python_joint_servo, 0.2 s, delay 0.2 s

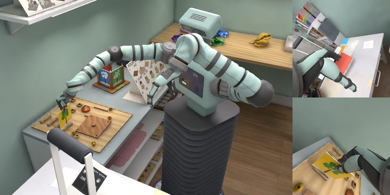R joints 89 49 -104 53 -128 77 -110, 654 -392 139, 0 -1 -100, 51 -86 0, 0, tips 12 33 105, 20 43 106, 6 45 105. L joints 114 80 -65 97 131 -113 82, 470 261 512, 0 0 -100, -100 0 0, 81, tips 13 10 103, 18 -89 104, 3 -90 105. Torso joints 308. Base. Camera 952 886 1036, -46 -69 -55, -83 55 0
right.servo_j([1.558, 0.856, -1.814, 0.925, -2.233, 1.340, -1.918])
right.gripper.move(0.000)
right.move_thumb(0.012, 0.033, 0.105)
right.move_index(0.020, 0.043, 0.106)
right.move_middle(0.006, 0.045, 0.105)
left.servo_j([1.991, 1.395, -1.134, 1.694, 2.289, -1.978, 1.429])
left.gripper.move(0.081)
left.move_thumb(0.013, 0.010, 0.103)
left.move_index(0.018, -0.089, 0.104)
left.move_middle(0.003, -0.090, 0.105)
torso.move(0.308)
base.move(0.000, 0.000, 0.000)

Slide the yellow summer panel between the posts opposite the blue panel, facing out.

right.servo_j([1.572, 0.864, -1.816, 0.937, -2.231, 1.352, -1.927])
right.move_thumb(0.014, 0.050, 0.098)
right.move_index(0.019, 0.038, 0.103)
right.move_middle(0.005, 0.041, 0.103)
